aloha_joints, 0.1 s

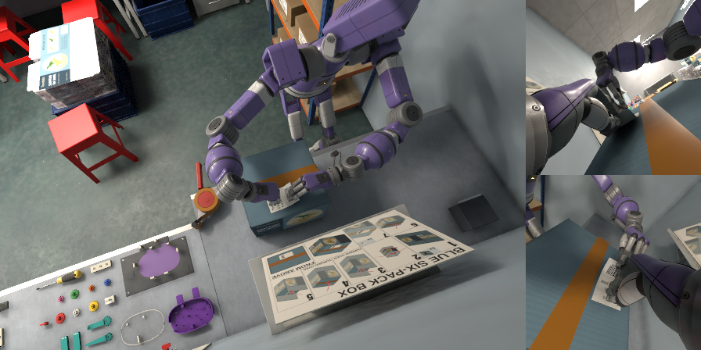R joints 85 68 -29 78 108 -106 -66, 454 -406 1091, 3 -1 -100, 19 98 0, 0, tips 15 41 124, 21 51 126, 4 50 125, -13 51 122. L joints 99 -1 -78 74 131 -21 -60, 467 -318 1089, 0 -75 -67, 0 67 -75, 0, tips 15 -42 124, 21 -52 125, 4 -53 125, -13 -48 120. Torso joints 436. Base. Camera 740 -450 2097, -34 5 -94, 35 93 -8
[1.732, -0.010, -1.368, 1.284, 2.279, -0.375, -1.041, 0.00, 0.015, -0.042, 0.124, 0.021, -0.052, 0.125, 0.004, -0.053, 0.125, -0.013, -0.048, 0.120, 1.487, 1.195, -0.509, 1.364, 1.892, -1.843, -1.147, 0.00, 0.015, 0.041, 0.124, 0.021, 0.051, 0.126, 0.004, 0.050, 0.125, -0.013, 0.051, 0.122, 0.436, 0.000, 0.000, 0.000]

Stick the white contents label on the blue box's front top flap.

[1.731, -0.011, -1.367, 1.284, 2.279, -0.375, -1.042, 0.00, 0.017, -0.051, 0.121, 0.020, -0.044, 0.121, 0.005, -0.051, 0.124, -0.013, -0.048, 0.121, 1.475, 1.174, -0.525, 1.351, 1.887, -1.850, -1.132, 0.01, 0.015, 0.044, 0.123, 0.021, 0.047, 0.124, 0.004, 0.050, 0.125, -0.013, 0.052, 0.122, 0.436, 0.000, 0.000, 0.000]
